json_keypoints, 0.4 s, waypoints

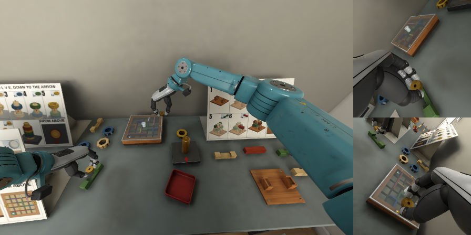R 616 -61 153, -1 0 -100, 28 96 -1, 18, tips 16 29 124, 24 63 126, 6 62 125. L 450 234 80, 0 0 -100, -88 48 0, 18, tips 16 -29 124, 24 -63 125, 6 -63 125. Base. Head -14 41. Camera 179 -20 500, 73 -18 -66, -24 -97 0
{"right": {"points": [617.1, -61.0, 272.5, 610.6, -79.7, 152.6, 621.2, -43.0, 152.4], "thumb": [16.0, 29.3, 124.3], "index": [24.4, 62.6, 125.6], "middle": [6.5, 62.4, 125.4]}, "left": {"points": [450.4, 234.4, 200.3, 433.2, 243.4, 80.3, 466.7, 225.1, 80.2], "thumb": [15.5, -29.5, 124.2], "index": [23.5, -62.6, 124.9], "middle": [6.0, -62.6, 125.0]}, "base": [0.0, 0.0, 0.000], "head": [-0.246, 0.717]}

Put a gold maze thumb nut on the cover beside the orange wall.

{"right": {"points": [645.5, -45.7, 211.1, 642.3, -57.0, 91.1, 648.3, -34.6, 91.1], "thumb": [16.1, 39.4, 121.3], "index": [23.3, 55.7, 123.6], "middle": [6.2, 58.1, 124.0]}, "left": {"points": [518.5, 200.3, 200.6, 506.7, 200.9, 80.7, 530.1, 200.1, 80.6], "thumb": [15.7, -39.4, 121.4], "index": [23.1, -58.7, 123.4], "middle": [5.9, -56.9, 122.6]}, "base": [0.1, 0.2, 0.000]}
